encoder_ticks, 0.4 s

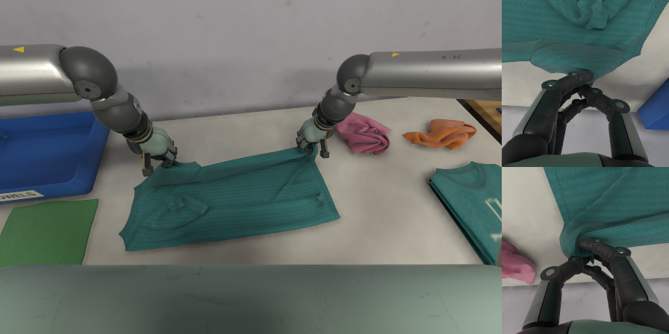R joints 101 40 -116 107 -62 -9 57, 563 -197 94, 24 3 -97, -13 99 0, 0, tips 0 0 142, 23 -1 143, 0 16 149, -23 -4 142. L joints 110 53 -114 128 -75 -8 81, 467 255 154, 21 3 -98, -14 99 0, 0, tips 0 1 142, 23 3 143, 0 -13 148, -23 7 141. Torso joints 739. Base. Head 0 58. Camera 124 1 651, 53 0 -85, 0 -100 0
3196,2503,732,3260,1343,1943,2696,0,0,0,142,23,-1,143,0,16,149,-23,-4,142,3304,2655,749,3506,1196,1961,2964,0,0,1,142,23,3,143,0,-13,148,-23,7,141,739,0,0,2048,2047,2707

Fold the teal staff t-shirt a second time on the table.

3198,2456,741,3159,1322,2019,2657,0,0,15,132,23,-4,141,0,-6,140,-23,-4,142,3346,2604,710,3366,1230,2046,2875,0,0,-16,132,23,6,141,0,7,140,-23,7,141,739,0,0,2048,2047,2707
